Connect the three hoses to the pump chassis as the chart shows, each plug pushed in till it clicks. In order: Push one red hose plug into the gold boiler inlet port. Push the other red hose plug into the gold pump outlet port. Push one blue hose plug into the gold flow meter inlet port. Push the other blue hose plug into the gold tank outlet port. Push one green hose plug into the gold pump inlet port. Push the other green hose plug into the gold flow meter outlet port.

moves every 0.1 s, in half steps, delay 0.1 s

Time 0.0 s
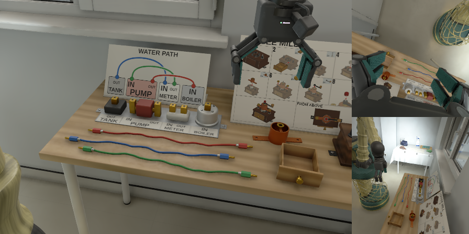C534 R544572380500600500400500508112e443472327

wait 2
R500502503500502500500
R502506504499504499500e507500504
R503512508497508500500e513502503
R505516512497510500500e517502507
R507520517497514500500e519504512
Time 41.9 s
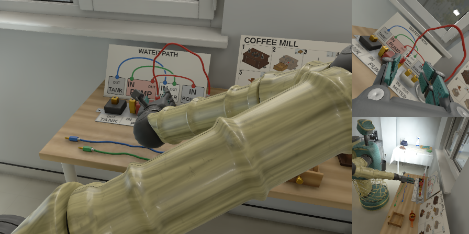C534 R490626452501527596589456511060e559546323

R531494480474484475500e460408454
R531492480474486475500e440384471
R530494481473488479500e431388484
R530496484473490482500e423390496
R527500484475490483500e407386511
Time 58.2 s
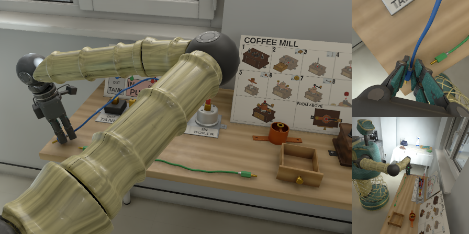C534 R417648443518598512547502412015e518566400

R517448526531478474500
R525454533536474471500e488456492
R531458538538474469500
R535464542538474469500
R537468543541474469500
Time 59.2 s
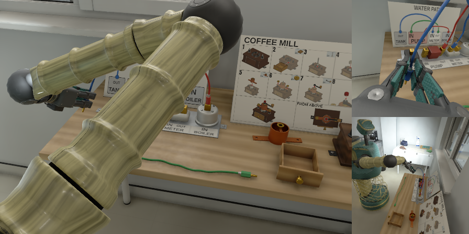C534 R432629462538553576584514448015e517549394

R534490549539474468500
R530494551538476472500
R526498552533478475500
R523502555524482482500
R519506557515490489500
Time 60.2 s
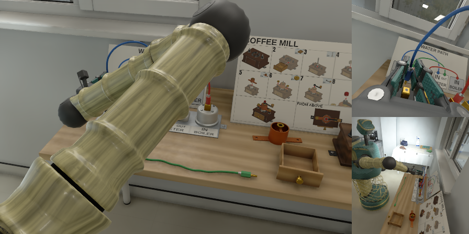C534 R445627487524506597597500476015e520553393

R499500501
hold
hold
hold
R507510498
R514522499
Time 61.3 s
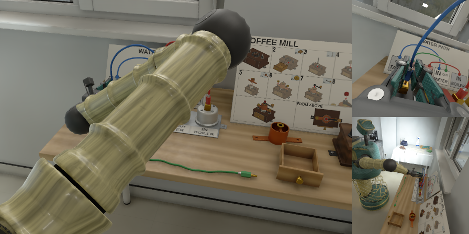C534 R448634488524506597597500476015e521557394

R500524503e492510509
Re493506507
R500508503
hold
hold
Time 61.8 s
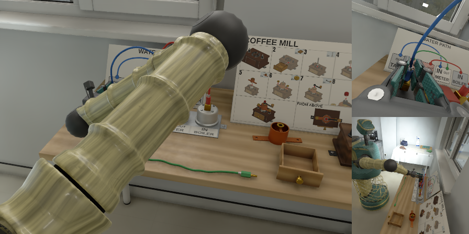C534 R448636488524506597597500476015e520558395

R500512503
R500522503
R502528504
R502532504
R502526504
hold
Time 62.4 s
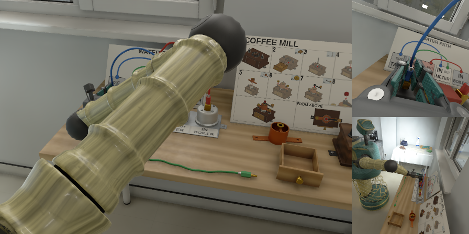C534 R448638487524504597597500476015e520560396

hold
R502510504
R502496504
R500494503
R500494503500500500500
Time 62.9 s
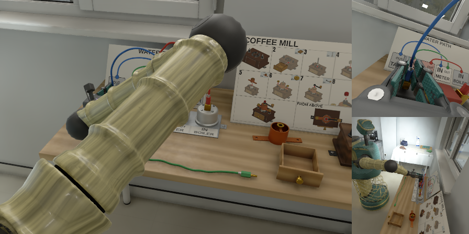C534 R448638488524506597597500476015e520559395

hold
hold
R499496501
R499498499503500500513
hold
hold
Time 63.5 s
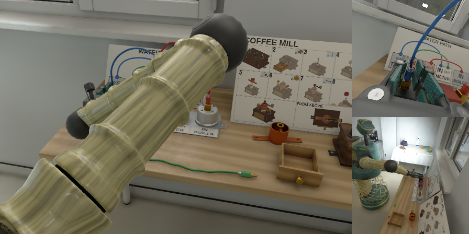C534 R448638488524505597597500476028e520560395

hold
R499500499
R496498486
R491494471
R489488455e501486493
R487482446499502501505
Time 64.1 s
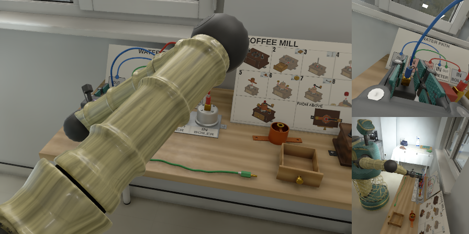C534 R447637483524505597597500476028e521559395

R488480447492508509500
R490482454487516518511
R490480459482526529500
R492476461477534538508
R492476458472540544500
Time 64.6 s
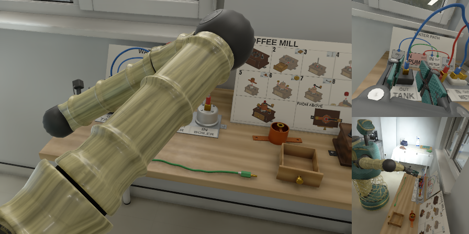C534 R444632470535521591591513462044e522557392

R493480456470542546507
R494484455470542546500
R493486454470540546504
R494488452470540546500
R494490452470542546500
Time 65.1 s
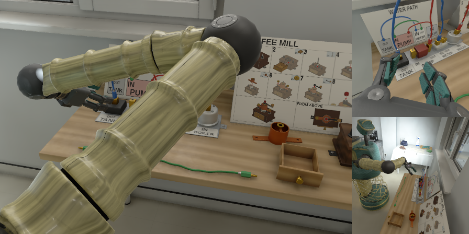C534 R442626456547564561556532423060e527559390

R494498449470542546500
R494506449469540547500
R493514451469540547500
R493520454470540546500
R492524458470540546500
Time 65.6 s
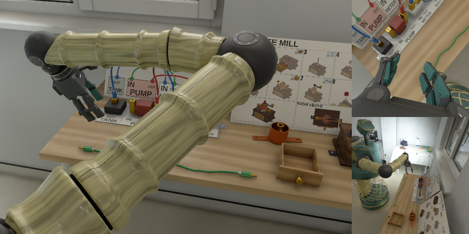C534 R440628443528593524510522403060e535567385

R492528458470540546500
R495530461474534538500
R495532463479526530500
R494526471488516519500
R494520479
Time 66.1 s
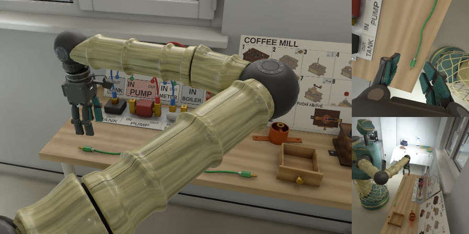C534 R439636433501600501479501402060e544577377

R496510489
hold
hold
hold
R501512499500502500487
R503528497500502500466
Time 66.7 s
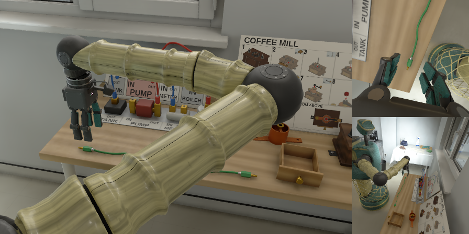C534 R438638432500600500479500402060e545577377

R504546496499502501500
R505560494499504501500e507532498
R504556496e506532500
R501544496
R499528499
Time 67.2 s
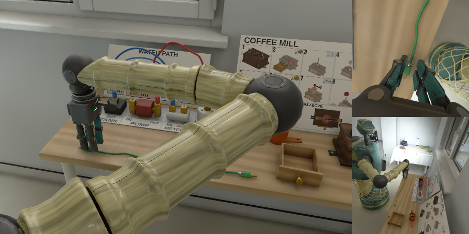C534 R440651431500600500476500403026e546584376

R499518499
R500510500
R500504500
hold
hold
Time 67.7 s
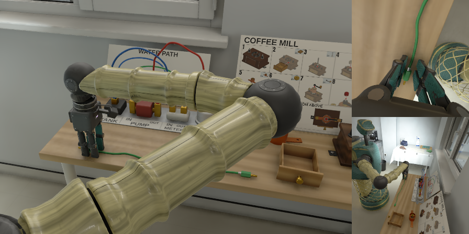C534 R440655430500600500476500403026e546585377

R499502501500500500490
R499502501500500500490
R500502500500500500490
R500500500500500500492
R500500500500500500492
R499500499500500500492
hold
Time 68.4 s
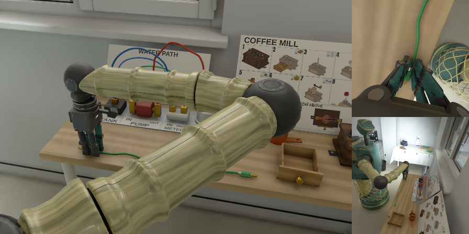C534 R440655430500600500476500403016e546585377

hold
hold
hold
R500494500
R500480500501500499500
R500462500505496494500
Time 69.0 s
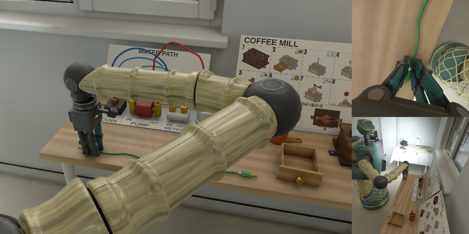C534 R440654430500600500476500403015e546585377

R500448500509488487500
R500442503511482478500e478462518
R501442501517476469500
R500442503522472463500
R503440505523470462500
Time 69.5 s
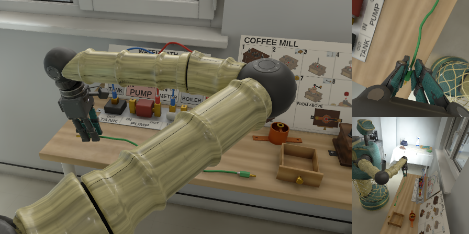C534 R440638431520597516497517401015e540572380

R505440510523470462500
R508442515523470462500e471452515
R510446525523470462500
R513454533523468462500
R518464543523468462500
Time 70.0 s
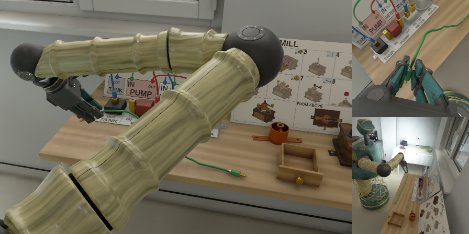C534 R443624435542581541529531410015e534561383

R523478550523470462500
R526492552523470462500
R525500554523468462500
R523506552525468463500
R522512551525468463500
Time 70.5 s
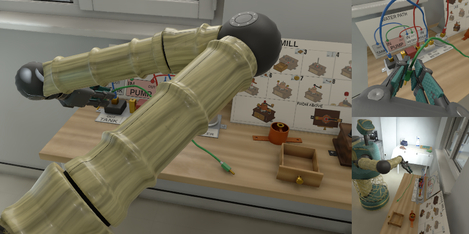C534 R449621449550553569564531430015e532555383

R522514554525468463500
R522512554523468462500
R520512553523468462500
R520512553523468462500
R519512554522470466500
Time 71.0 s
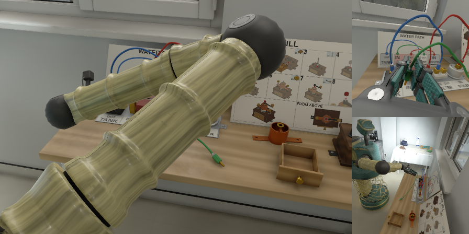C534 R456624466537516592591513461015e534556381

R517512553518472471500
R516512554513480477500
R515510553508488488500
R511508547502494494500
R508506531
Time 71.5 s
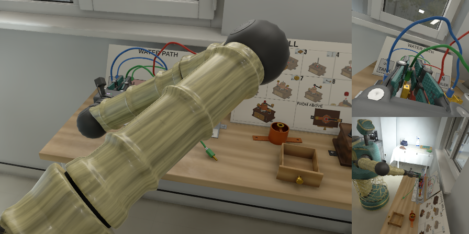C534 R460626480524500597597500476015e535558381

R504504517
R501502508500500500500
hold
hold
R500500500
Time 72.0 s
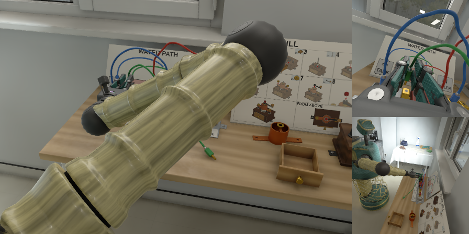C534 R461627482524500597597500476015e535559381

hold
hold
hold
hold
hold
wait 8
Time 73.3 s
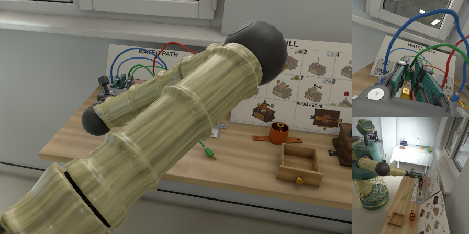C534 R461627483524500597597500476015e535559381

hold
hold
hold
hold
R507510501
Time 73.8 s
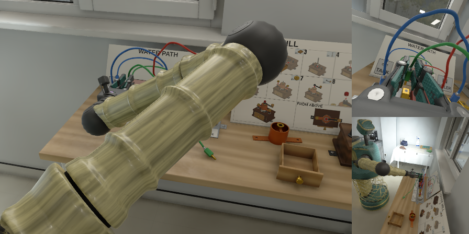C534 R461627483524500597597500476015e535559381

R513520501
R511524502
R507522501
R504518504
R505512507
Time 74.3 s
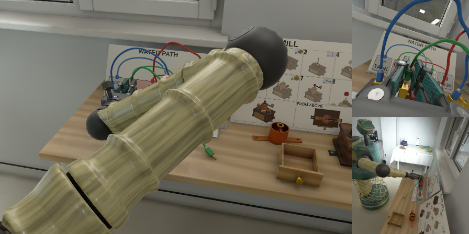C534 R464633483524500597597500476015e536562382

R502516504
R500522500
R499518501
hold
hold
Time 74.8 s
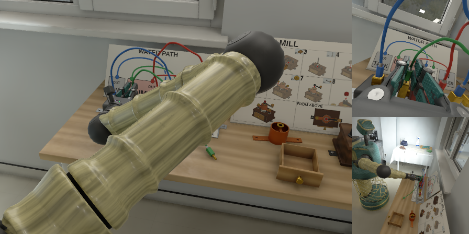C534 R464636483524499597597500476015e535564383

hold
R499512501
R499520501
R499528501
R500532503
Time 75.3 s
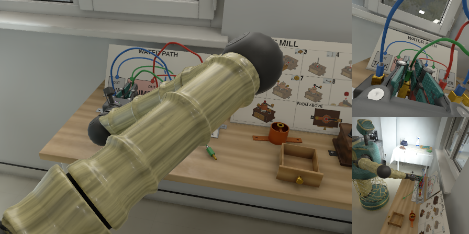C534 R464636483524498597597500476015e535565384

R500530503
hold
hold
hold
R500508503e500494497
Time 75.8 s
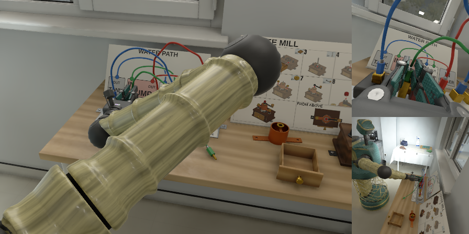C534 R464638483524497597597500476015e535566385

R500496503e501484493
R500494503
hold
hold
hold
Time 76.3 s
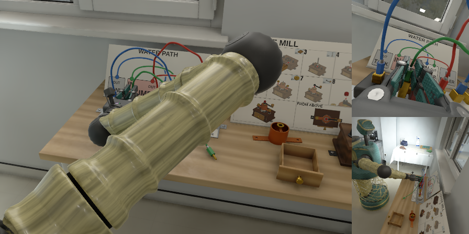C534 R464638484524500597597500476015e535564384

hold
R500496500
R499498499500500500513
hold
hold
